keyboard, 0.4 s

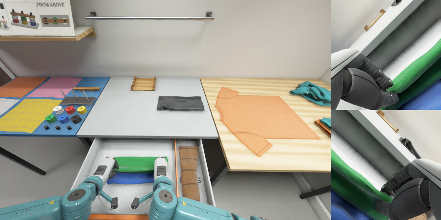R -22 589 216, 0 96 29, 1 -29 96, 0, tips 16 42 122, 21 57 124, 4 58 124. L -223 589 217, 0 96 28, -1 28 -96, 0, tips 15 -37 125, 21 -51 126, 4 -51 126. Base. Head 0 45. Camera 1292, 0 71 71, 100 0 0

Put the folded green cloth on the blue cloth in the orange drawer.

R> f10 s9 k1 x1 L> a1 f10 s11 k1
